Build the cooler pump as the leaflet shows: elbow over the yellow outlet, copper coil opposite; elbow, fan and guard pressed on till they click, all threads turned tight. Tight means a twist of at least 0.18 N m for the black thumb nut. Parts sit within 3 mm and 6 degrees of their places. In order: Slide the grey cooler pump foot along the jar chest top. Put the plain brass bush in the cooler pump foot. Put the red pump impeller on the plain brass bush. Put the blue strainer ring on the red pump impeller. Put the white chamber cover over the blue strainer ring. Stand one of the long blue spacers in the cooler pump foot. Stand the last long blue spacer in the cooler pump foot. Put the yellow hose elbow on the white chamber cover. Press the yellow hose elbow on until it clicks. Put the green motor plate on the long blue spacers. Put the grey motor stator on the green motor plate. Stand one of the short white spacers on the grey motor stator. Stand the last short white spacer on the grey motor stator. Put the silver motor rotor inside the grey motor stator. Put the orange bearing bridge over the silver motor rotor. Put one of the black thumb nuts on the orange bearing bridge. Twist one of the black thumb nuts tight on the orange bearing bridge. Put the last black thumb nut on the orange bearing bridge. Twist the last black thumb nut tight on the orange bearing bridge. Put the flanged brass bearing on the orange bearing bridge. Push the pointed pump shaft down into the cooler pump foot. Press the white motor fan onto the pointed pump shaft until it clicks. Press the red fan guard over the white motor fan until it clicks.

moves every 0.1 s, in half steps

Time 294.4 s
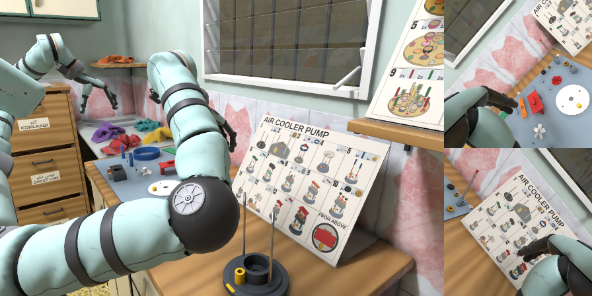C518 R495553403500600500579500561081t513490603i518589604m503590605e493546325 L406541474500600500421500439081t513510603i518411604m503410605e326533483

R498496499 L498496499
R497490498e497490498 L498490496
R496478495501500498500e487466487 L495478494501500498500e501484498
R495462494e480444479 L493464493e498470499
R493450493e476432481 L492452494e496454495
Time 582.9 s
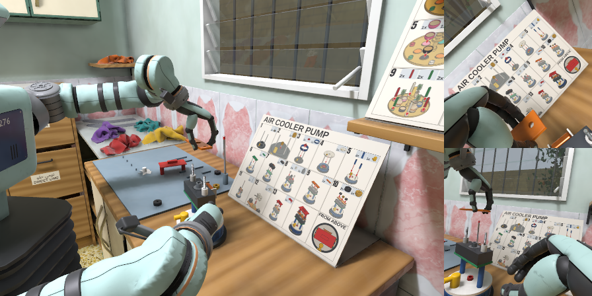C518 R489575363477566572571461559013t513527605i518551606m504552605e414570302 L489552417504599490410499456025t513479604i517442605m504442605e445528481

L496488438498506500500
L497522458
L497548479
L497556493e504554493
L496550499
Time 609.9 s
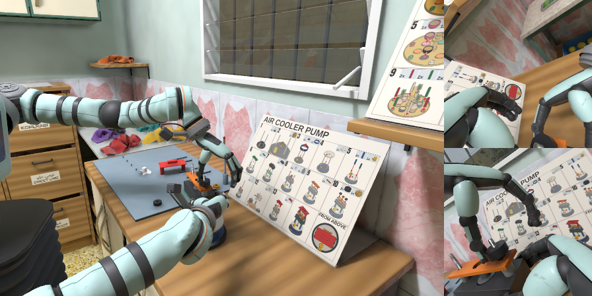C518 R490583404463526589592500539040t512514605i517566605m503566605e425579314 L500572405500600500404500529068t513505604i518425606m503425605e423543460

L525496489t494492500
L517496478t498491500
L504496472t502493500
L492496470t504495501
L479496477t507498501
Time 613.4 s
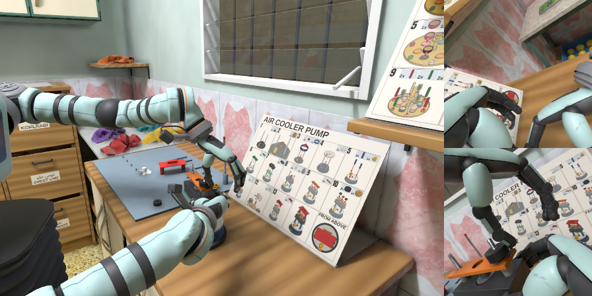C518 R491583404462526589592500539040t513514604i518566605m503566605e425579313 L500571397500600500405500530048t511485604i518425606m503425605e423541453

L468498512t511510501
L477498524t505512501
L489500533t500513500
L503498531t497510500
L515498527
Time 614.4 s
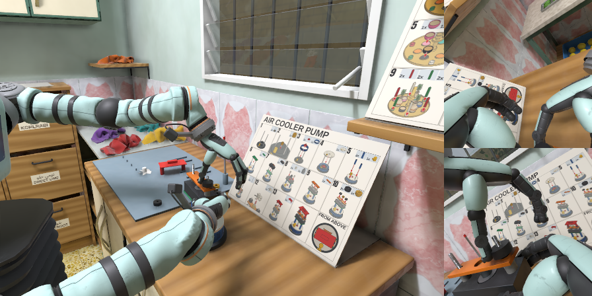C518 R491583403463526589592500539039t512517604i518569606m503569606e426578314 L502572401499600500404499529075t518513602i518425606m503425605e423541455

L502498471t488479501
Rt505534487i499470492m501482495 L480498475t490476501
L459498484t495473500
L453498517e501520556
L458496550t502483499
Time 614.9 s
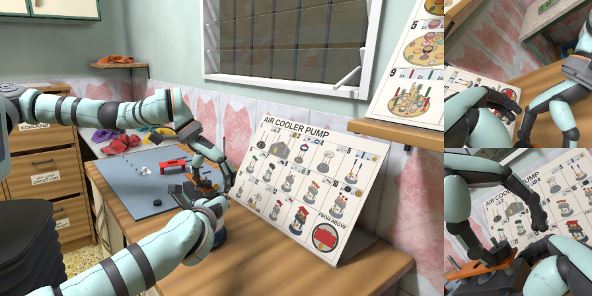C518 R491583403462526589592500539040t511516604i517567606m503568606e426578314 L495572398500600500404500529055t508493603i518425606m503425605e423544459

L471496543t501491499
Lt502501501
Ri500473492m501485496 Lt504509502
Lt504511502
hold
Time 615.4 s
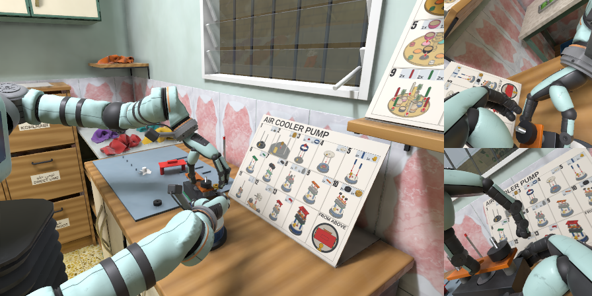C518 R491583403462526589592500539040t512515604i517567606m503567605e425579314 L492572403500600500404500529057t512494605i518425606m503425605e423546466

Lt501504500
hold
Lm500501500
L496496500t500495500i500505500m500505500
L495496497i500510500
L495496497500488500500t500490500i500511500m500510500
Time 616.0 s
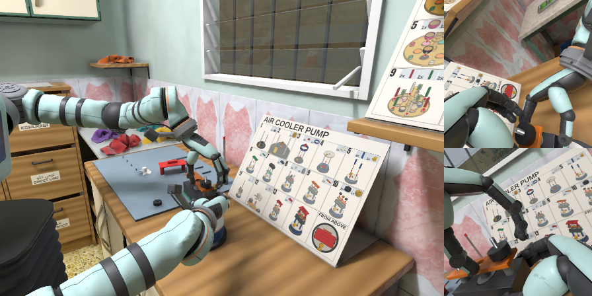C518 R491583404462526589592500539040t512515604i517567606m503567605e425579313 L491572403500600500404500528050t513492605i518431606m503429606e423545465

L496496500500470500500t500499500i499500500m500501500
L496496503500448500500t501490499i500504499m500504499
L498496503500428500500t500499500i500504500m500503500
L497498501500416500500t500496500m500505500
L496496500501412498500t500497500i500503500m500505500
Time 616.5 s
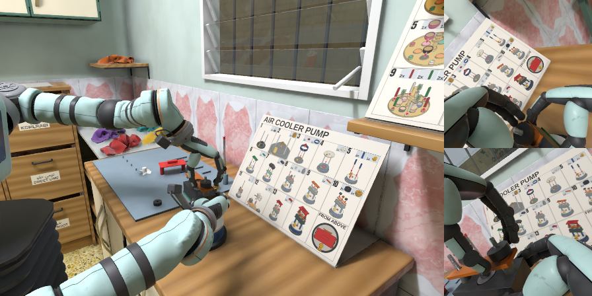C518 R490583404462526589592500539040t512515604i517567606m503567605e425579313 L491572402499600499405499467037t513486604i518437606m503436605e423542456

L496496503503422499500t501488498i500506499m500503499
L496496503503442499500t500499500i500501500m500502500
L495496502501464498500t500494499i500505499m500503499e492476454
Lt499504501i500498501m500500501
Li500498500
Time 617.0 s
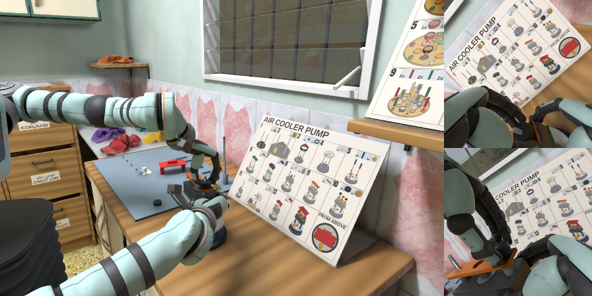C518 R490583404462526589592500539040t512515604i517566606m503567605e425578314 L491572402500600499424500435028t513480604i518441605m503439605e421537442

Lt500502501i500499501m500500501
Lt500495500i500505500m500506500
L496496503
Lt500494500i500506500m500506500
Lt500495500i500506500m500501500
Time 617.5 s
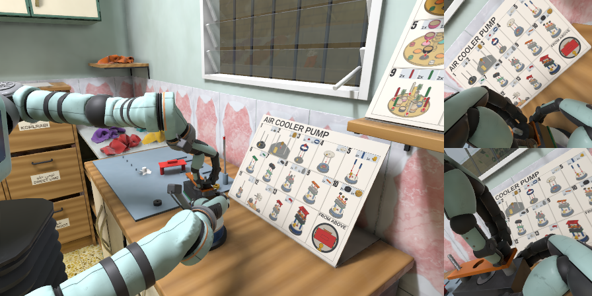C518 R490583404462526589592500539040t512515604i517566605m503567605e425578314 L492572402500600500424500435021t513477605i518444606m503443606e421537442

Lt500499499i500502499m500502499
Lt501488496i499509497m501505497
Lt502478492i499515494m501509496
Lt502480493i499513495m501508497
Li499513496
Lt501482494
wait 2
Rt504537486m500486497
L495496504500508500500
L495496504500520500500
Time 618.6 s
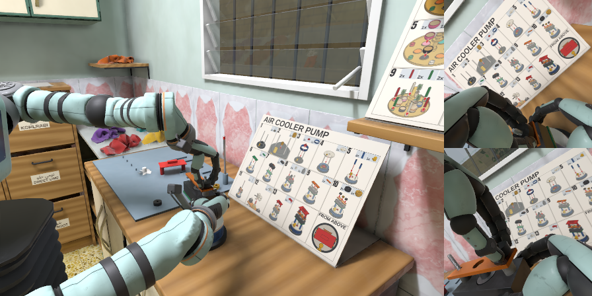C518 R490583404462526589592500539040t512515604i517566605m503567606e425578314 L492572402500600500423500437018t514475604i517446605m504444605e422537442

L496496503500532500500
L496496503500540500500t500479492i500515494m500508497
L496496503500544500500t500480493i500514495
L496496503500546500500t500477491i500516494m500508497
L496496503500546500500t500474490i499517494m501509497
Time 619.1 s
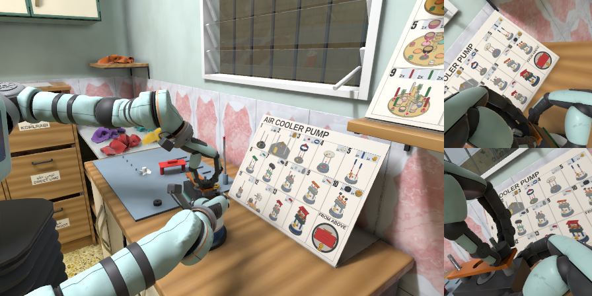C518 R490583404462526589592500539040t512515604i517566605m503567606e425578314 L491572402500600500405500469017t514476604i518447605m503445605e423540454

L496496503500544500500t500473489i499517493
L498496503499544502500
Rt504538485 L498496503499544502500t500473488i499517493
L498496503498544499500
L498496503498546499500
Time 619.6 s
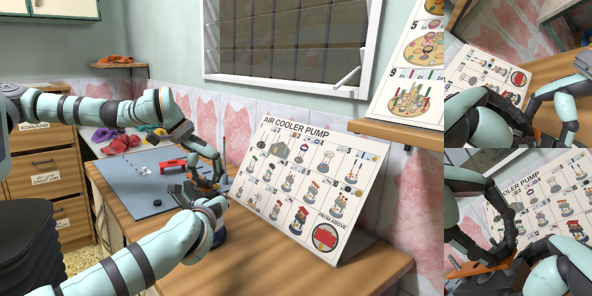C518 R490583404462526589592500539040t512515604i517566605m503567606e425578314 L491572402500600500401500511017t515476604i518447605m504446605e423544463

L498496503500546500500
L498496503500546500500
L501496503498544499500
L501496503497544501500
L499496502499546502500
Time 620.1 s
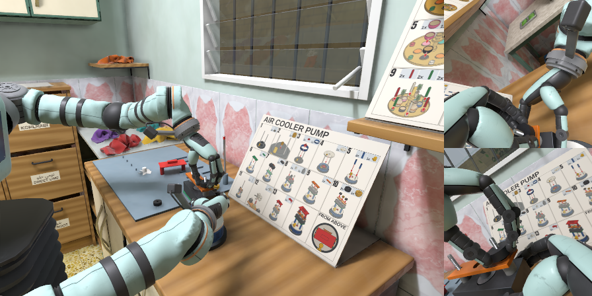C518 R490583404462526589592500539040t512515604i517567605m503567606e425578314 L491572403500600500414500551017t516476604i518447605m504446605e422546467

L499496502500546500500t497473488
L499496502500544500500
L499496502500544500500
L499496502498546499500t495473488m500507497
L499496502498546499500
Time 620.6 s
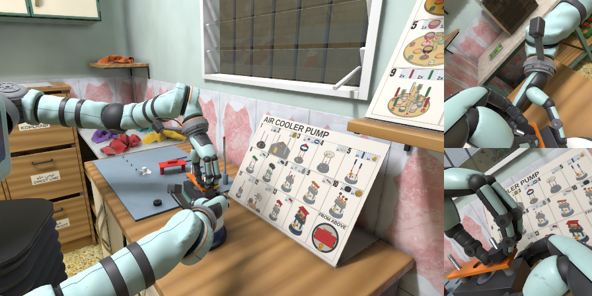C518 R490583404462526589592500539040t512515604i517567605m503567606e425578314 L491572403500600500440500580016t517476604i517447605m504447605e422546464

L500496500500546500500
L502496501500544500500
L500496500500536500500t493472488
L499496502500526500500
L499496502500514500500
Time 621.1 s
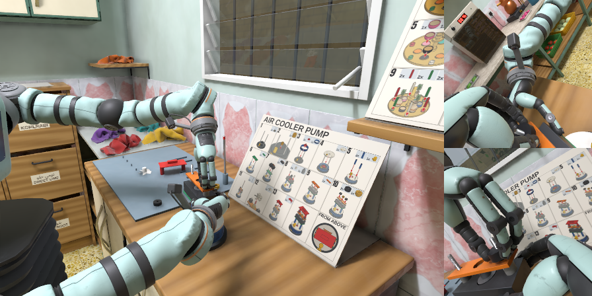C518 R491583404462526589592500539040t512515604i517567605m503568606e425578314 L491572403500600500475500597016t518476604i517447605m503448605e423541456

Lt491472488
hold
hold
L497498501
Lt490472488m501505498
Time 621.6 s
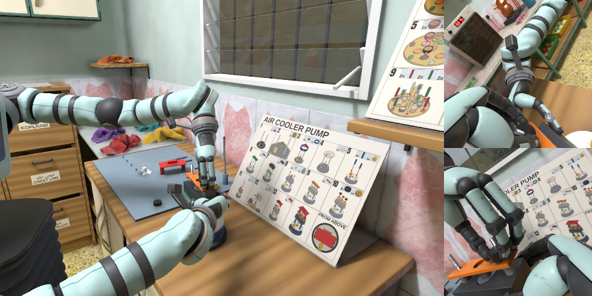C518 R491583404462526589592500539040t512515604i517567605m503568606e425578314 L491572403500600500477500597016t518476604i517447605m503447605e423541455

hold
hold
Lt496483495i500510497m500504499
Lt499497500i500502500m500501500
Lt500501500i500499500m500499500
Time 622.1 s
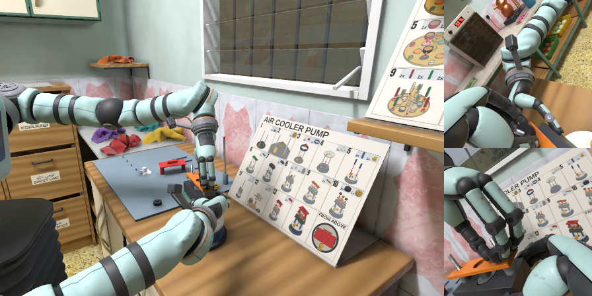C518 R491583404462526589592500539040t512515604i517567605m503568606e425578314 L491572403500600500477500597018t518477605i518447605m503447605e423541455

Lt500501500i500499500m500498500
L496498503t499501500i500498500m500497500
Lt498501500i500497500m500497500
Lt497505500i500493500m500494500
Lt494505499
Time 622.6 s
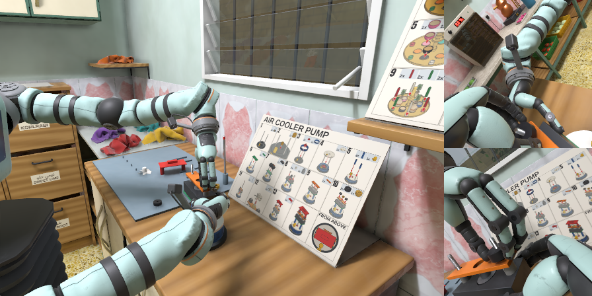C518 R491583404462526589592500539040t512515604i517567605m503567606e425578314 L491572403500600500477500597028t517482605i518441605m503442605e423541455

Lt493504499i500496500m500496500
Lt496501500m500498500
Lt499499500
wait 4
L492496502
hold
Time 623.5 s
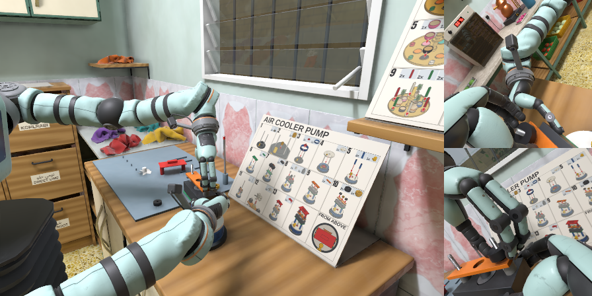C518 R491583404462526589592500539040t512515604i517567605m503567606e425578314 L491572403500600500477500597032t513483604i518439605m503439605e423541455

hold
hold
L496494503500480500500
L496492503500458500500
L496494503500436500500
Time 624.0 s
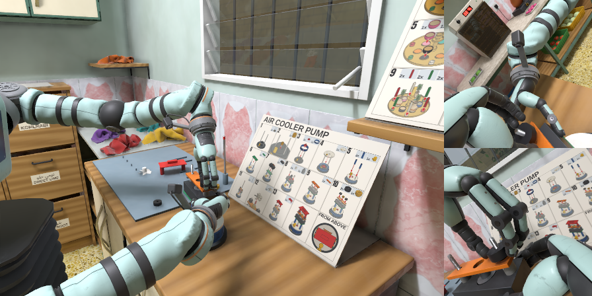C518 R491583404462526589592500539040t512515604i517567605m503567606e425578314 L491571403500600500462500593032t513483604i518439605m503439605e423544460

L496498503500418500500
L496498503498412499500
L496496500498410499500
L496496500498410499500
L497496501500412500500
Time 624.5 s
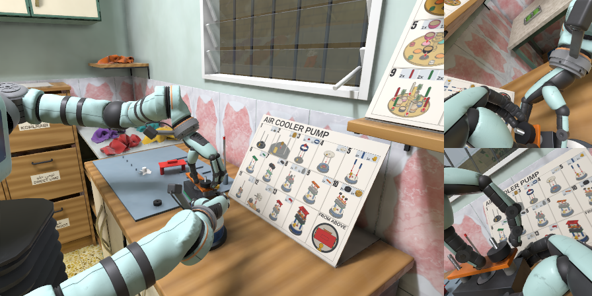C518 R491583404462526589592500539040t512515604i517567605m503568606e425578314 L491571403500600500406500535032t513483604i518439605m503439605e422544467

L497496501500428500500
L497496501500448500500
Ri500473493m499486497 L496496503500472500500
hold
hold
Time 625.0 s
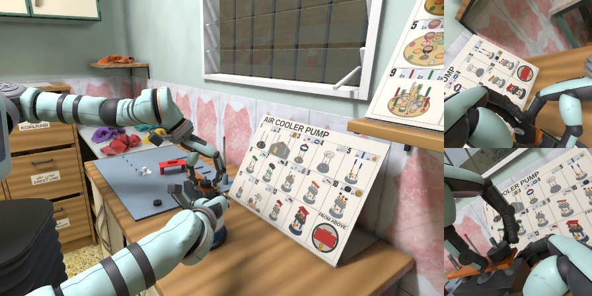C518 R491583404462526589592500539040t512515604i518567606m502568606e425578314 L491571403500600500400500495032t513483604i518439605m503439605e423542461

L496496503500500500500t500498500i500503500m500503500
Lt500496500i500505500m500505500
Lt500496500i500505500
Lt500496500i500505500m500505500
Lt500497500i500501500m500505500
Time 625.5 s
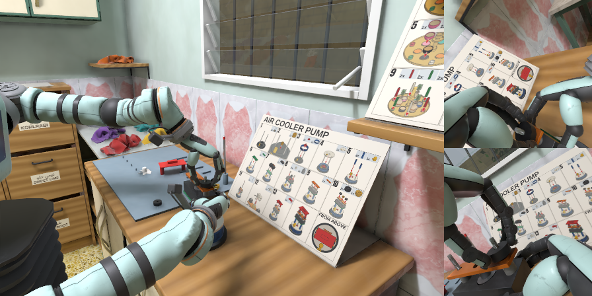C518 R491583404462526589592500539040t512515604i518567606m502568606e425578314 L491571403500600500400500495022t513479604i518443606m503444606e423542461

Lt500497501m500500499
Lt500501500i500502499m500501499
Lt501490497i499510497m500504498
Lt502480493i499516495m500509497
Lt502475491i499519494m500510497
Lt501482494i500514496m501507498
Lt502481494i499515495
Lt503478492i499517494m501508497
Lt502482494i499514495m500507497
Lt502480493i499516495m500508497
Lt502483494i499513495m501507497
L496496503500510500500
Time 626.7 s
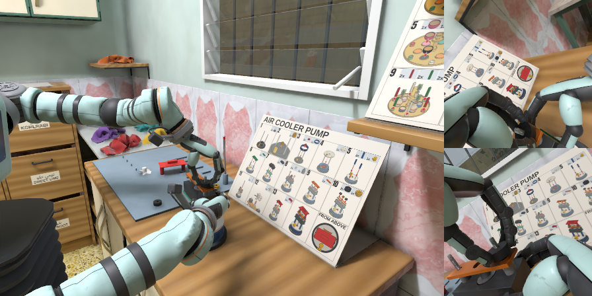C518 R491583404462526589592500539040t512515604i518567606m502568606e425578314 L491571403500600500400500496018t513476604i519446605m503445605e423542461

L496496503500520500500
L495496502498532499500t501482494i498513496
L496496500498542499500
L496496500500544500500t500480493i498515495m500508497
L496496503500546500500t499477491i499516494
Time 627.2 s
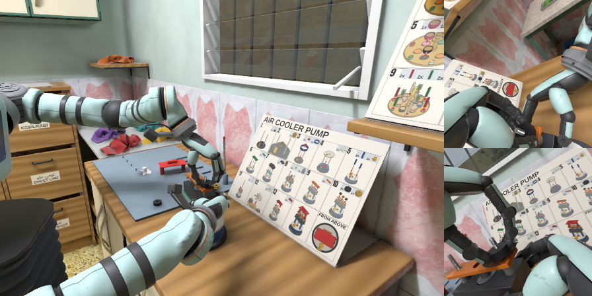C518 R491583404462526589592500539040t512515604i518567606m502568606e425578314 L491571403500600500405500530017t517476604i517446605m503446605e423544466

L496496503500546500500t498475490i500519493m500509497
L496496503500546500500m501508497
L496496503500546500500t495476490
L496496500498546499500t494476490
L496496500500546500500
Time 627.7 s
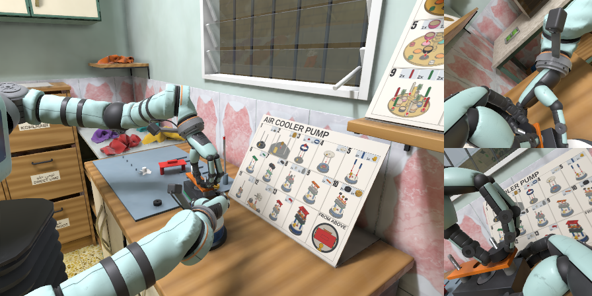C518 R491583404462526589592500539040t512515604i518567606m502568606e425578314 L491571403500600500426500568015t519475604i519447605m503447604e422546467

L495496502500546500500
L496496503500546500500t492476490i498517493
L496496503500546500500
L496496503500546500500
L496496503500546500500
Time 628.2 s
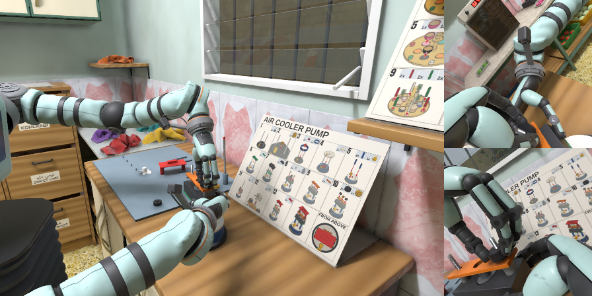C518 R491583404462526589592500539040t512515604i518567606m502568606e425578314 L491571403500600500462500592015t519475604i517447605m503448604e423544462

L496496503500538500500t490476490
L496496503500526500500
L496496503501514498500t489476489
hold
Lt487476489
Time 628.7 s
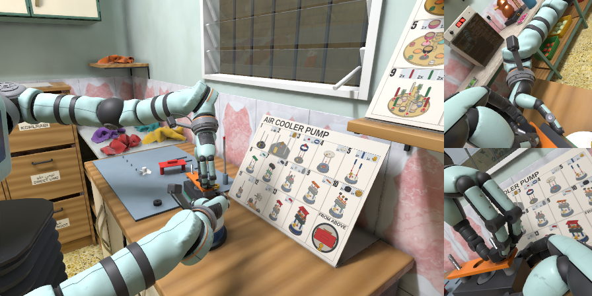C518 R491583404462526589592500539040t512515604i518567606m502568606e425578314 L491571403500600499477501597015t519475604i517447605m503448604e423541456

hold
L496498503500500500500
Lt486476489
hold
hold
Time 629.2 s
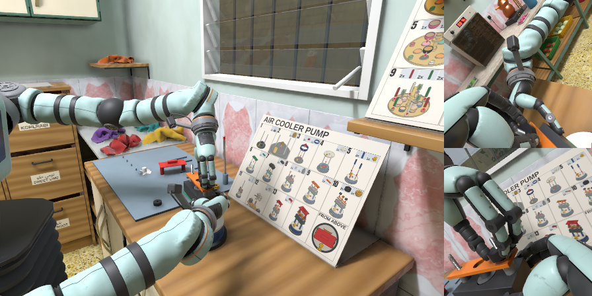C518 R491583404462526589592500539040t512515604i518567606m502568606e425578314 L491571403500600499476501597016t519476604i517447605m503448604e423541456

Lt491478491i500515494m501506497
L496496503t495491498i500506498m501503499
Lt500501500i500499500m500499500
Li500499500
Lt499501500i500498500m500498500
Lt498502500i500498500m500497500
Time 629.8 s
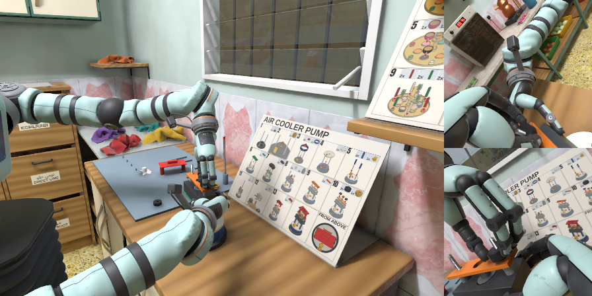C518 R491583404462526589592500539040t512515604i518567606m502568606e425578314 L491571403500600499477501597020t521478604i517445605m503446604e423541456

Lt498504500i500496500m500494500
Lt495506500i500495500m500493500
Lt493505500i501496500
Lt495503500i501497500
Lt497500500
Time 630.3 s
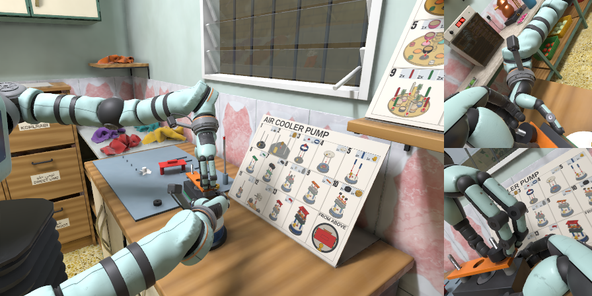C518 R491583404462526589592500539040t512515604i518567606m502568606e425578314 L491571403500600500477500597032t514483604i518439605m503439605e423541456

hold
hold
L496470503500502500500m500500501
L493440505
L482420515
L474416526500496500500t499504500i500497500m500496500
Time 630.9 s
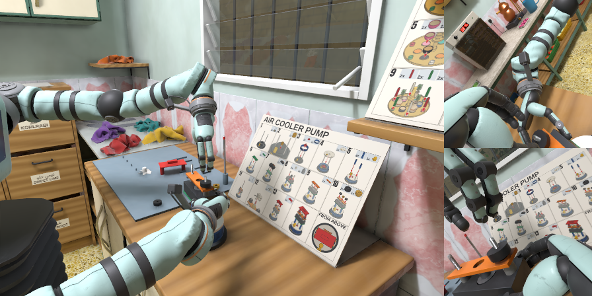C518 R491583404462526589592500539040t512515604i518567606m502568606e425578314 L490558405500600500477500597032t513483604i518438605m503439605e423536457

L469444535500484500500i500496501
L468478537500470500500i500496500
L469498535500464500500i500498500
L469506535499464502500
L464516539499464502500
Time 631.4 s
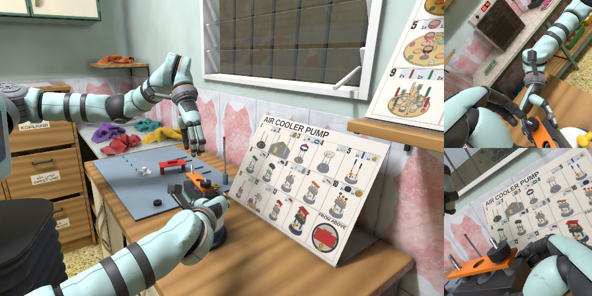C518 R491583404462526589592500539040t512515604i518567606m502568606e425578314 L482555414501600500450500587039t512487604i518434605m503435605e421541476

L459522544499464502500
Rm502486497 L457526547499464502500
L457526547499464502500
L457526547501464503500
L459526548501464503500
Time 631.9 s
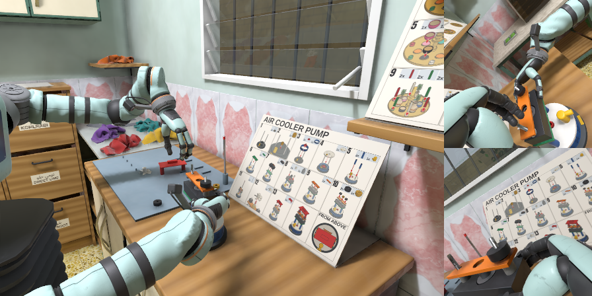C518 R491583404462526589592500539040t512515604i518567606m504568606e425578313 L472562425500600500425500567040t512487604i518434605m503435605e414548494

L457526547499466502500
L457524547500466500500
L459524548502464501500
L460526546501464503500
L463524541499464502500
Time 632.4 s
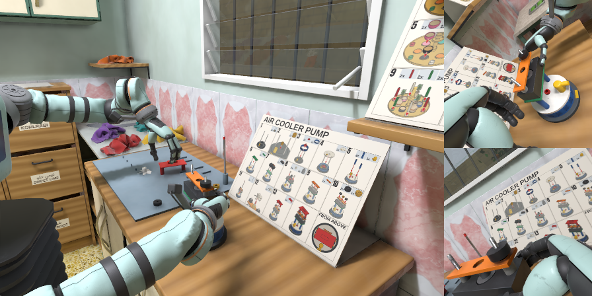C518 R491583404462526589592500539040t512515604i519567606m504568606e425578314 L460571439500600499406500534040t512487604i518434605m503435605e404550508

L466522536500464500500
L472522530502464501500
L476524526502466501500
L475538527500476500500
L472556530500486500500
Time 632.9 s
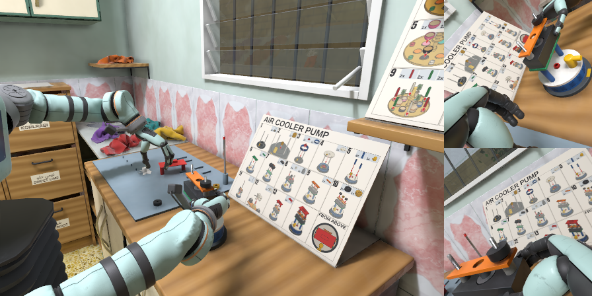C518 R491583404462526589592500539040t512515604i519567606m504568606e425578314 L453580447501600500400501506040t512487604i518434605m503435605e398550514

L474570526499492502500
L482576520
L490570510
L495558502
L497534501
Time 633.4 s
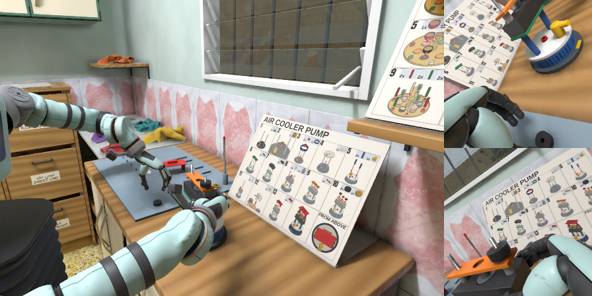C518 R491583404462526589592500539040t512515604i519567606m504568606e425578314 L450599451500600499400500504040t512487604i518434605m503435605e390562517

hold
hold
hold
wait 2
L501496498
hold
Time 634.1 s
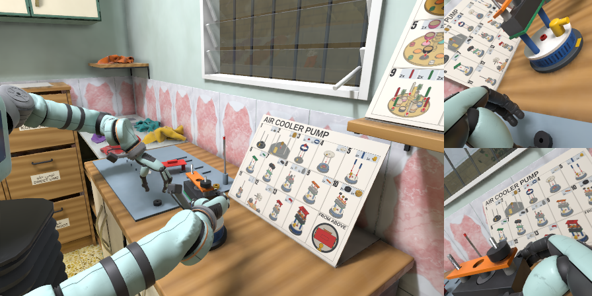C518 R491583404462526589592500539040t512515604i519567606m504568606e425578314 L451599451500600499400500504040t512487604i518434605m503435605e389563517

hold
hold
L497512501
L497526501
Rt505538485m499486497 L497530501503500499500
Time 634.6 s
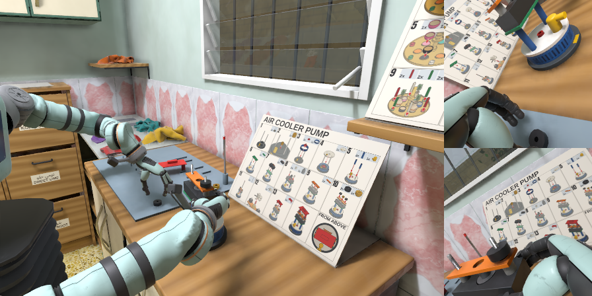C518 R491583404462526589592500539040t512515604i519567606m504568606e425578314 L451603450500600500400500504040t512487604i518434605m503435605e389565516

L497532501
L497532501
L497528501
L497516501
hold
